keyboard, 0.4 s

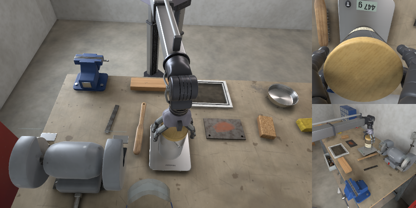R 88 642 371, 0 100 0, 99 0 10, 122, tips 19 -70 146, 18 67 147, -18 68 147, -18 -68 147. Camera 796, 3 78 62, 100 -4 0

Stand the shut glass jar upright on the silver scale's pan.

> a8 w62 z4 thumb 0 1 0 index 0 5 -1
